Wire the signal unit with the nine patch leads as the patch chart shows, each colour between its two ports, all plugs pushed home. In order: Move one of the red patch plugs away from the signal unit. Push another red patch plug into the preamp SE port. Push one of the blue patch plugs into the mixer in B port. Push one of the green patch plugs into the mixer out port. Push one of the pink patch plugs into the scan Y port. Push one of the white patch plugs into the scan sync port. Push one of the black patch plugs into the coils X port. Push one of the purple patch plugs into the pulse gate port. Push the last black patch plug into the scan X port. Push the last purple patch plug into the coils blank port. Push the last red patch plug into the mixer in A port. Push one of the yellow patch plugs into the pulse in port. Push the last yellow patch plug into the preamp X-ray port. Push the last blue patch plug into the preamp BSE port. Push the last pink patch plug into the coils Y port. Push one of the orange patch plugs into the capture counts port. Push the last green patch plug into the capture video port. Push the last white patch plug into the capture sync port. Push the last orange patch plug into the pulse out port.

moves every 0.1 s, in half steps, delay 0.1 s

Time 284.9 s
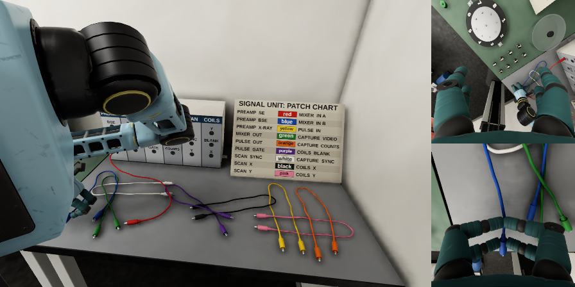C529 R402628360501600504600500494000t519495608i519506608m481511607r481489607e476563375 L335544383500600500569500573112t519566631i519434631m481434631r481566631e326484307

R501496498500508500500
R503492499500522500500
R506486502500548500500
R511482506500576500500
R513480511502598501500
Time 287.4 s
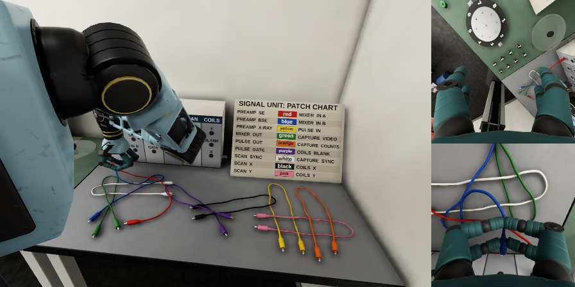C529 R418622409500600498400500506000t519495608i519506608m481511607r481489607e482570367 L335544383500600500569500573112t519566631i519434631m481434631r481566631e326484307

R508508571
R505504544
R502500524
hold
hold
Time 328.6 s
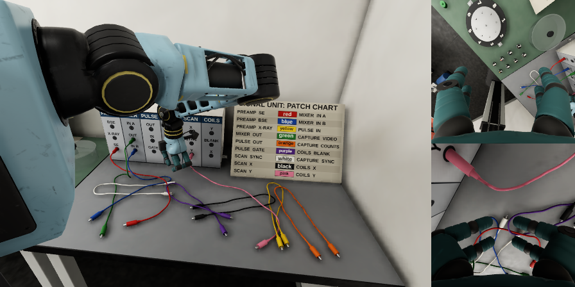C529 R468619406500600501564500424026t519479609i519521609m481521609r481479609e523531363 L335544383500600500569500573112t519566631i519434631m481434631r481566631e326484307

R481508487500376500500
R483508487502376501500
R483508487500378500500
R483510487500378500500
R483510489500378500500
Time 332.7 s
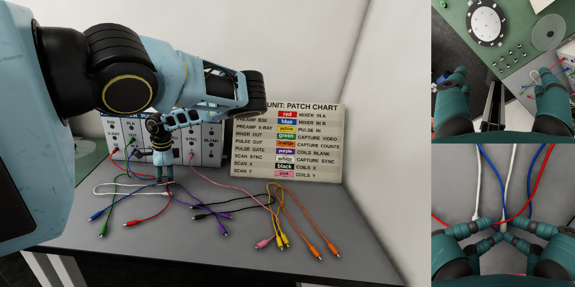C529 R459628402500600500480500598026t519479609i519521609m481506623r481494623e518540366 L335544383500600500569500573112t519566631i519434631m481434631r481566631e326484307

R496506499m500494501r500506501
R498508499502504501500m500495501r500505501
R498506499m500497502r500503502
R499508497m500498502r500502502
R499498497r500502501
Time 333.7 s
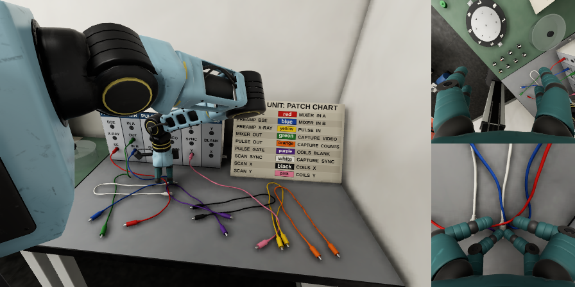C529 R458629402500600500483500599026t519479609i519521609m481507630r481494630e517540366 L335544383500600500569500573112t519566631i519434631m481434631r481566631e326485307

R501502498r500509496
Rr500503498
R501500498498500499500r500501499
Rr500500499
R501500496
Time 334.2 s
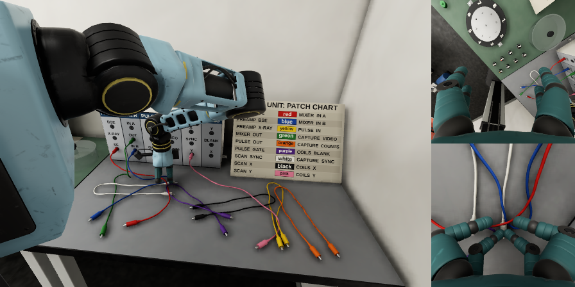C529 R458629402500600500483500599026t519479609i519521609m481508630r481495630e517540366 L335545383500600500569500573112t519566631i519434631m481434631r481566631e326485307

R507502498
R517502500
R535500502
R556500504
R565500503500508500500r500502499
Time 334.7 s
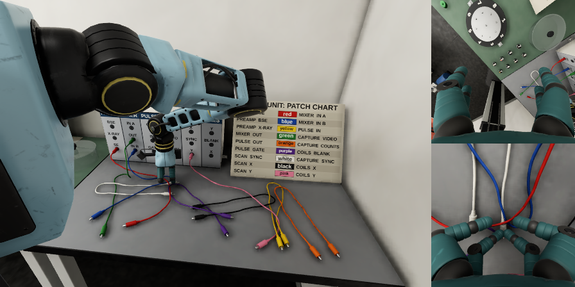C529 R463629403500600500483500598026t519479609i519521609m481508630r481494629e519538365 L335544383500600500569500573112t519566631i519434631m481434631r481566631e326485307

R561500501500518500500
R550502497500528500500r500501500
R540502496500534500500
R532500495500538500500m500497499
R528500493500540500500m500494498r500503499
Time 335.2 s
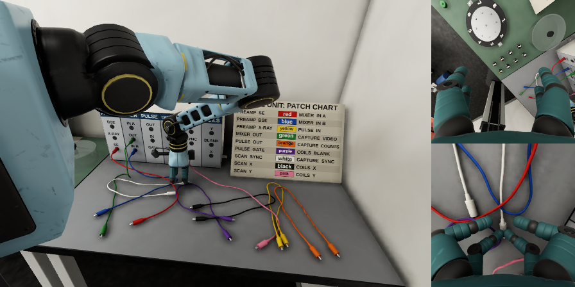C529 R473629403500600500501500600026t519479609i519521609m481507630r481494629e523531363 L335544383500600500569500573112t519566631i519434631m481434631r481566631e326485307

R524500492500540500500m500493498r500504499
R522502491500540500500m500495498r500505498
R522502491500542500500m500497499r500503499
R523502489500542500500m500496498r500502499
R524500487500542500500m500493497
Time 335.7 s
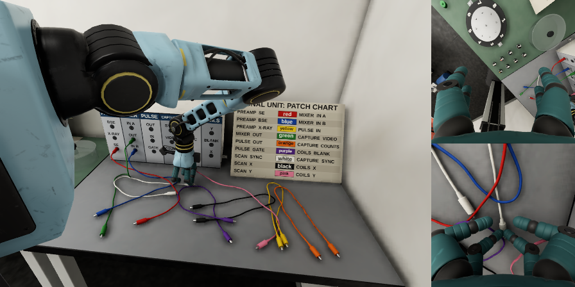C529 R478629402500600500526500596026t519479609i519521609m481507630r481494630e524529362 L335544383500600500569500573112t519566631i519434631m481434631r481566631e326485307

R524500487500540500500m500491496
R527502484500540500500m500490495
R528502481500538500500m500495498
R538502473500532500500m500498499r500503499
R545500464500524500500m500499500r500506498
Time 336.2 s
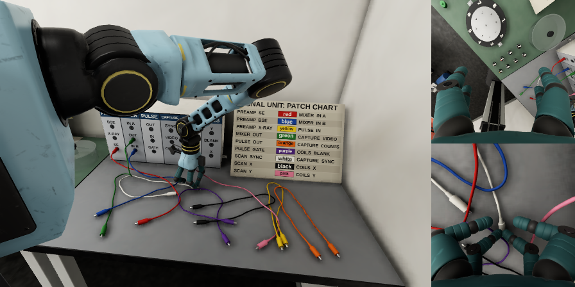C529 R483629400500600500552500585026t519479609i519521609m481505629r481492630e525525360 L335544383500600500569500573112t519566631i519434631m481434631r481566631e326485307

R539500470r500509497
R516500485m500498500r500511496
R495502502
R484502509m500497499r500503499
R482502508r500501499
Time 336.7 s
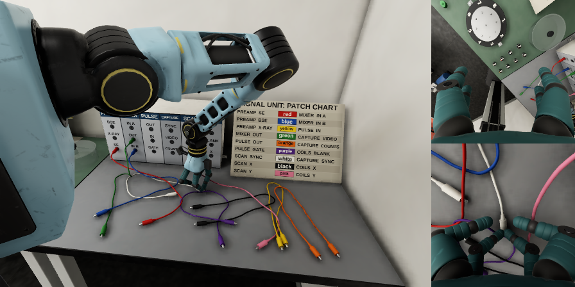C529 R488629396500600500559500581026t519479609i519521609m481508630r481496629e527520359 L335544383500600500569500573112t519566631i519434631m481434631r481566631e326485307

R487502506m500493497
Rm500490495r500501499
Rm500489495
Rm500493497
Rm500496499r500504499
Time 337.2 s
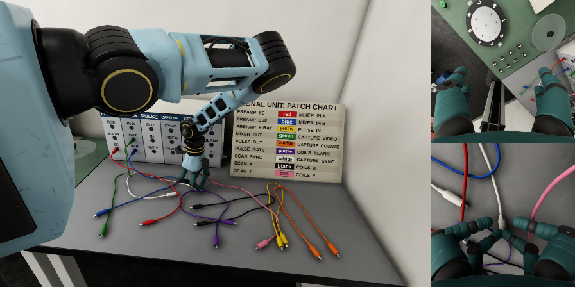C529 R486629398500600499559500581026t519479609i519521609m481505629r481492630e526521359 L335544383500600500569500573112t519566631i519434631m481434631r481566631e326485307

R499498497500500500500m500501500r500503499
R499496497t500503498i500495497m500529502r500475501
R497492497m500530502r500472501
R496486499i500496498m500524501r500477501
R497478497t500502499i500497499m500508498r500491498
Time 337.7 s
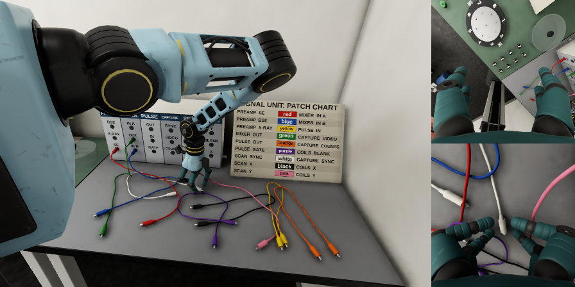C529 R486629398500600499559500581020t519481608i519517607m481528631r481473631e526521359 L335545383500600500569500573112t519566631i519434631m481434631r481566631e326485307

R497478497t500498502i500504503m500509492r500490492
R499484497t500497502m500496482r500503482
R499490497i500504502m500494483r500506483
Rm500492487r500508487
Ri500501500m500493492r500507492
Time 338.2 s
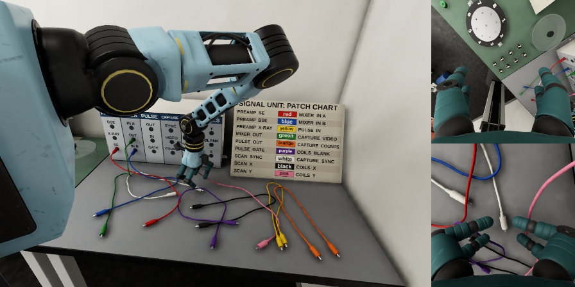C529 R486626398500600499559500581025t519479609i519520609m481528614r481472614e527519359 L335544383500600500569500573112t519566631i519434631m481434631r481566631e326485307

Rt500501499i500498499m500499499r500501499
Rt500507497i500489495m500491497r500509497
Rt500499500i500501500m500498498r500502498
R498500499502500501500t500498501m500500498r500500498
R494502500503500503500m500500499r500500499
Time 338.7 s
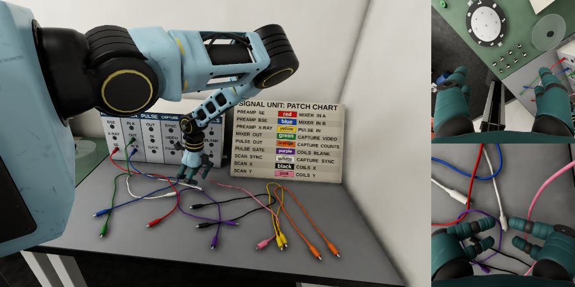C529 R486626398500600500559500581022t519480608i519518608m481522609r481478609e527519359 L335544383500600500569500573112t519566631i519434631m481434631r481566631e326485307

R490508503
R486516503504502506500m500498500r500502500
R488518504
R491516501
hold
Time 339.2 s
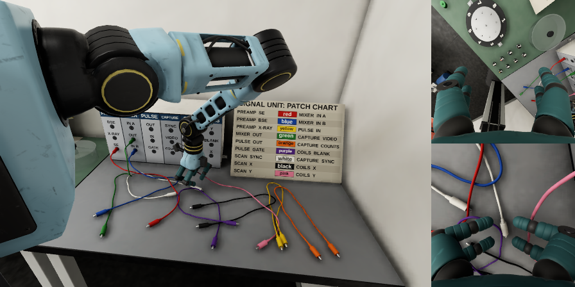C529 R484628399497600501559500581025t519479609i519521609m481521609r481479609e526521359 L335544383500600500569500573112t519566631i519434631m481434631r481566631e326485307

R499504497502500501500
hold
hold
hold
R497506501
R494514504
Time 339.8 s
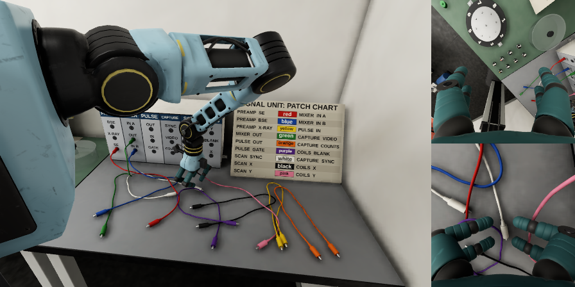C529 R484629399497600502559500581025t519479609i519521609m481521609r481479609e526522360 L335544383500600500569500573112t519566631i519434631m481434631r481566631e326485307

R493522506
R494528504
R497528503
R498526499
R500518500
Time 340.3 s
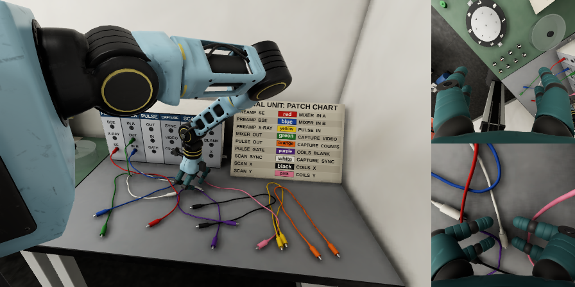C529 R483634400497600502559500580026t519479609i519521609m481521609r481479609e525527361 L335544383500600500569500573112t519566631i519434631m481434631r481566631e326485307

R499512497
hold
hold
hold
R499502497t500505500i500495500m500495500r500505500
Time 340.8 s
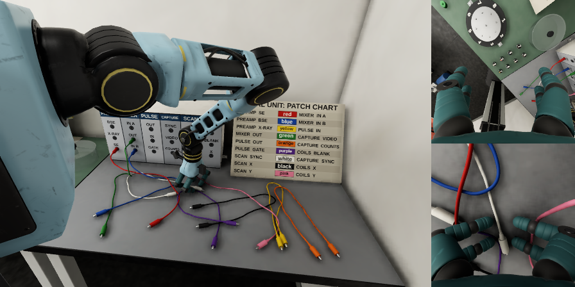C529 R483636400497600502559500581026t519479609i519521609m481521609r481479609e525528361 L335544383500600500569500573112t519566631i519434631m481434631r481566631e326485307

R499504497
Rt500505500i500495500m500495500r500505500
R501506498t500505500i500495500m500495500r500504500
R501506498t500505500i500495500m500496501r500504501
R499508497t500505500i500495500m500501501r500504501
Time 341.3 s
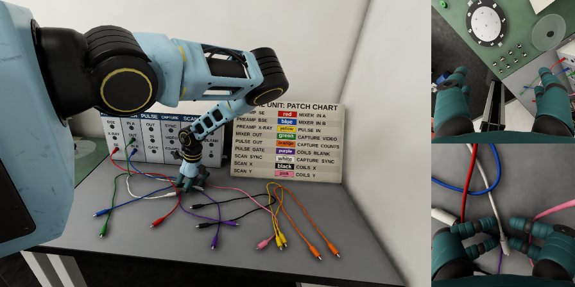C529 R483637400497600502559500581014t519485609i519516609m481515608r481485608e525529361 L335544383500600500569500573112t519566631i519434631m481434631r481566631e326485307

Rt500505500i500495500r500504501
R499508497t500505500i500495500r500499501
R501508498t500505500i500495500
Rt500505500i500495500
R501508498t500505501
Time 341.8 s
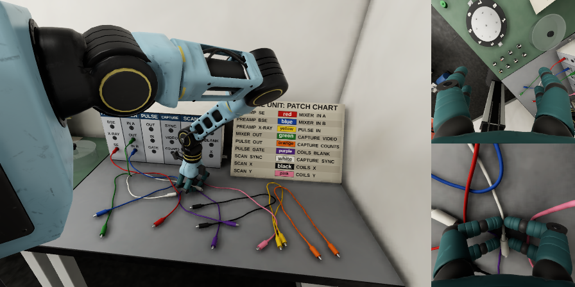C529 R483637400497600502559500580000t519493609i519509609m481515607r481488607e524529361 L335544383500600500569500573112t519566631i519434631m481434631r481566631e326485307

Rt500502499i500497498m500498500r500502500
R501508498t500506495i500490493m500491495r500509495
R501506498t500510491i500484486m500484489r500515489
R501500498t500511490i500482485m500484488r500516488
R501492498m500485489
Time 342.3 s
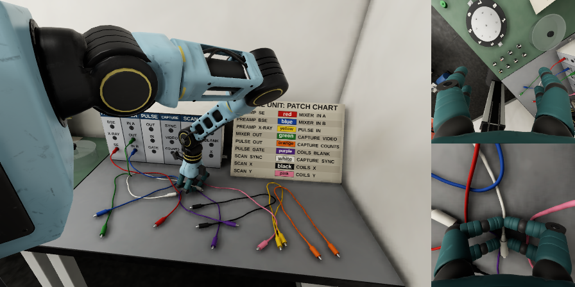C529 R483637400497600502559500581000t519495608i519507608m481512606r481489607e524529361 L335545383500600500569500573112t519566631i519434631m481434631r481566631e326485307

R501478498i500484486
R501466498
R499458497
R497458497
R499466497
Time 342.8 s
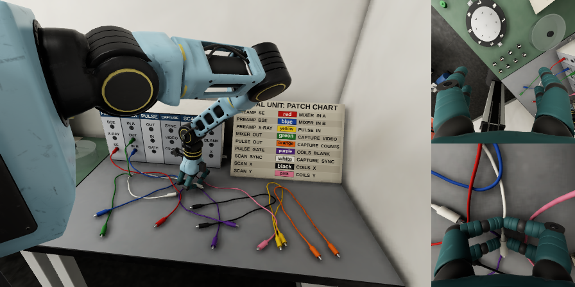C529 R483632400497600502559500581000t519495608i519507608m481512607r481490607e526524360 L335544383500600500569500573112t519566631i519434631m481434631r481566631e326485307

R499476497
hold
hold
hold
hold
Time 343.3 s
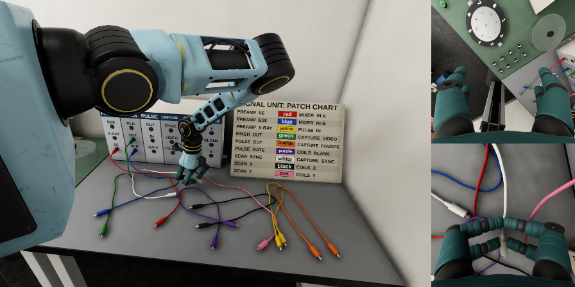C529 R483629400497600502559500581000t519495608i519507608m481512607r481490607e526522360 L335544383500600500569500573112t519566631i519434631m481434631r481566631e326485307

hold
R499494497500510500500
R499488497500522500500
R499478497500550500500
R498472495500576500500
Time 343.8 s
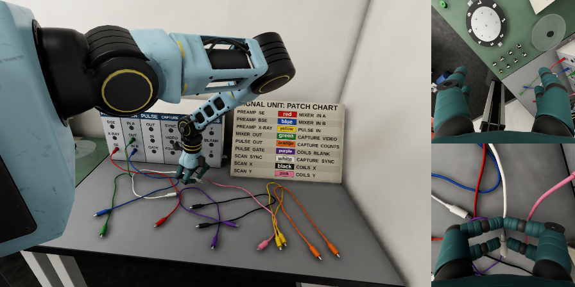C529 R483627400497600502568500574000t519495608i519507608m481512607r481490607e526521360 L335544383500600500569500573112t519566631i519434631m481434631r481566631e326485307

R496468494503598499500
R492466493503610499500
R494466493502616501500
R492466493500618500500
R492468493500618500500
